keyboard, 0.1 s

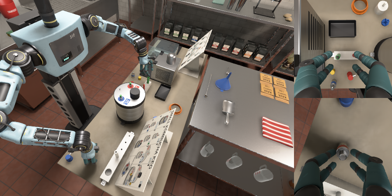R -246 866 266, 0 100 0, -13 0 99, 33, tips 18 -24 131, 19 25 131, -19 25 131, -19 -25 131. L 58 730 844, 31 94 -15, -43 0 -90, 50, tips 19 33 131, 19 -32 131, -19 -32 131, -19 32 131. Base. Camera 1682, 5 78 63, 100 -7 0

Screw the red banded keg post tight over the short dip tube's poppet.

R> x23 thumb 0 -3 0 index 0 2 0 middle 0 2 0 ring 0 -2 0
